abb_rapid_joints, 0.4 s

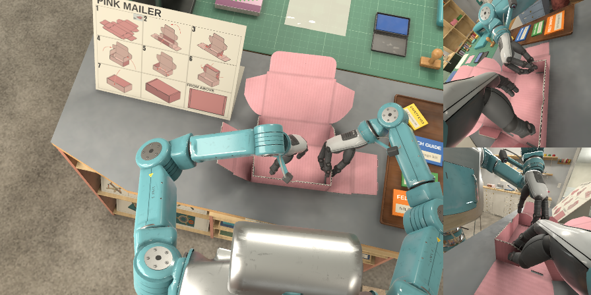R joints 73 22 -60 57 115 -98 -51, 471 -107 45, -58 8 -81, -6 99 14, 0, tips 16 38 124, 23 50 126, 4 50 125. L joints 73 21 -62 111 56 -93 38, 455 16 84, -16 9 -98, -76 63 17, 77, tips 15 -1 124, 21 -93 125, 4 -93 125. Torso joints 263. Base. Camera -19 97 1283, 37 8 -93, 22 -97 1
T_ROB_R: MoveAbsJ [73.1,22.5,-60.2,57.1,115.2,-98.4,-50.6], vmax, fine, tool0;
T_ROB_R: g_MoveTo 0.0;
T_ROB_R: Set_thumb [16.4,38.3,123.7];
T_ROB_R: Set_index [23.2,50.5,125.5];
T_ROB_R: Set_middle [4.4,50.1,125.2];
T_ROB_L: MoveAbsJ [73.2,21.0,-61.7,111.4,56.1,-92.5,37.7], vmax, fine, tool0;
T_ROB_L: g_MoveTo 77.3;
T_ROB_L: Set_thumb [14.8,-0.6,124.0];
T_ROB_L: Set_index [21.0,-92.8,124.9];
T_ROB_L: Set_middle [4.4,-93.0,125.2];
Set_torso [263.2];
Set_base [0.0,0.0,0.0];

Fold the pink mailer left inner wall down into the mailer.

T_ROB_R: MoveAbsJ [72.9,22.5,-60.4,57.0,114.9,-98.3,-50.8], vmax, fine, tool0;
T_ROB_R: g_MoveTo 0.3;
T_ROB_R: Set_thumb [13.4,57.9,115.5];
T_ROB_R: Set_index [18.9,33.7,117.6];
T_ROB_R: Set_middle [4.9,40.4,119.5];
T_ROB_L: MoveAbsJ [73.6,18.2,-61.2,108.9,56.1,-97.7,47.0], vmax, fine, tool0;
T_ROB_L: g_MoveTo 61.2;
T_ROB_L: Set_thumb [14.8,-7.6,124.0];
T_ROB_L: Set_index [21.0,-85.8,124.9];
T_ROB_L: Set_middle [4.4,-81.5,125.2];
